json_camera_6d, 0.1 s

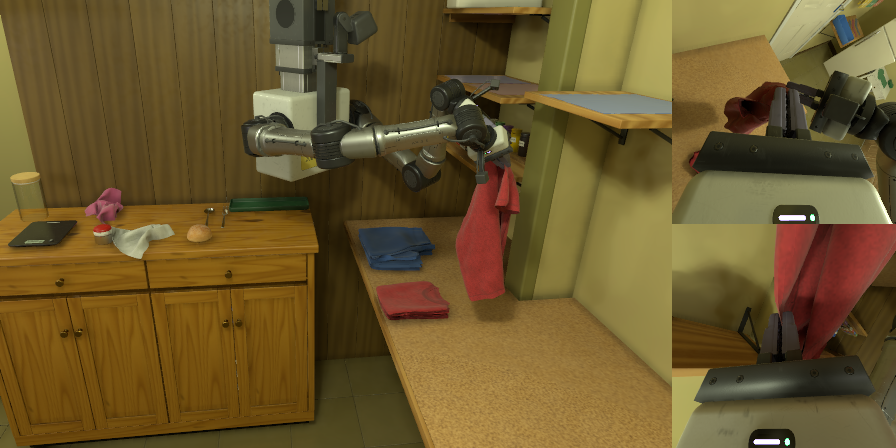R 430 -164 1267, 69 39 62, -73 29 62, 3. L 415 -242 1311, 59 69 -41, -52 -6 -85, 2. Base. Camera 891, 2 -92 -39
{"right": {"position": [0.430, -0.164, 1.267], "rotation": [-0.060, 0.874, -0.482, -0.726, 0.293, 0.623], "gripper": 0.003}, "left": {"position": [0.415, -0.242, 1.311], "rotation": [0.614, -0.719, -0.325, -0.523, -0.062, -0.850], "gripper": 0.002}, "base": [0.000, 0.000, 0.000]}

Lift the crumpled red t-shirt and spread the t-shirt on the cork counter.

{"right": {"position": [0.429, -0.172, 1.258], "rotation": [-0.014, 0.807, -0.590, -0.698, 0.415, 0.584], "gripper": 0.002}, "left": {"position": [0.414, -0.240, 1.312], "rotation": [0.613, -0.719, -0.326, -0.524, -0.062, -0.849], "gripper": 0.001}, "base": [0.000, 0.000, 0.000]}
